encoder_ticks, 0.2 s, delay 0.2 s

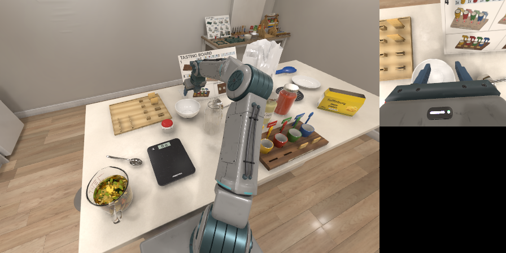R joints 44 47 40 74 -28 39 -5, 745 -223 130, 51 1 -86, 1 -100 0, 62. Torso joints 537. Base. Head -24 44. Camera -1 116 642, 66 -29 -69, -41 -91 0
2545,2586,2502,2886,1734,2490,1996,62,537,0,0,2048,1775,2548

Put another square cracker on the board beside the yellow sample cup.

2383,2650,2438,2771,1703,2480,2085,62,537,0,0,2048,1776,2548
